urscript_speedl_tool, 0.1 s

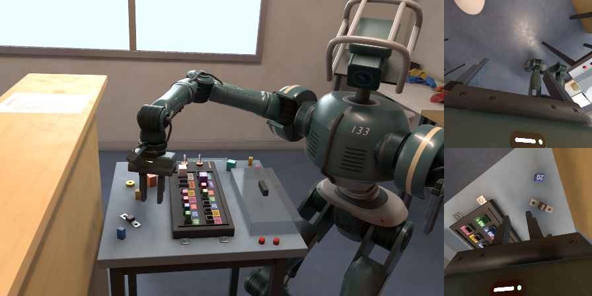R -146 527 838, -1 100 -10, -99 0 14, 32. L 411 358 483, 0 100 0, -66 0 75, 110. Base. Camera 620, 3 41 91, 100 -6 0

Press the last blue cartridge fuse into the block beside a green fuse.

speedl(in_tool([0.153, 0.139, 0.060, -0.08, 0.18, 0.54]), a=5) # right
rq_move(182) # right
speedl(in_tool([0.000, 0.000, 0.000, 0.00, 0.00, 0.00]), a=5) # left
rq_move(0) # left
set_base([0.000, 0.000, 0.00])
